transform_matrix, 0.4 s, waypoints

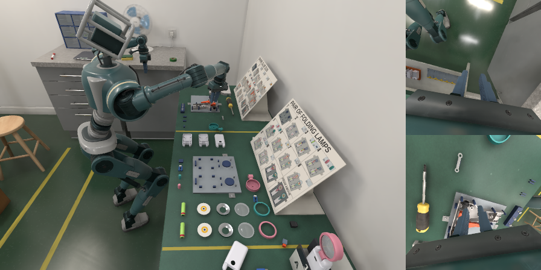R 558 -141 86, -12 12 -99, -99 -6 11, 21. L 330 409 122, 0 0 -100, 43 90 0, 27. Base. Camera -121 -1072 695, 44 66 -61, 85 -52 4
right matrix: 0.046 -0.992 -0.121 0.558 -0.991 -0.061 0.121 -0.141 -0.127 0.114 -0.985 0.086; gripper: 0.021
left matrix: -0.902 0.432 -0.001 0.330 0.432 0.902 0.001 0.409 0.001 0.001 -1.000 0.122; gripper: 0.027
base: 0.000 0.000 0.000

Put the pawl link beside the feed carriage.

right matrix: -0.345 -0.938 -0.044 0.567 -0.938 0.342 0.052 -0.191 -0.034 0.059 -0.998 0.085
left matrix: -0.902 0.432 -0.003 0.330 0.432 0.902 -0.001 0.409 0.002 -0.002 -1.000 0.122
